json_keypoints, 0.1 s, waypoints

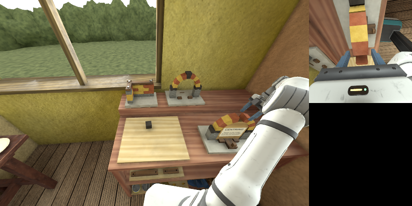R 558 -345 269, -5 34 -94, -99 -16 0, 66. Base. Head 8 39. Camera 9 161 753, 77 10 -63, 13 -99 0
{"arm": {"points": [564.5, -385.3, 381.5, 600.6, -337.8, 269.0, 516.2, -351.4, 268.6]}, "base": [0.0, 0.0, 0.000], "head": [0.134, 0.687]}

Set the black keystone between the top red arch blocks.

{"arm": {"points": [562.0, -365.5, 421.5, 598.0, -317.9, 308.9, 513.5, -331.6, 308.7]}, "base": [0.2, 0.0, 0.000], "head": [0.142, 0.687]}
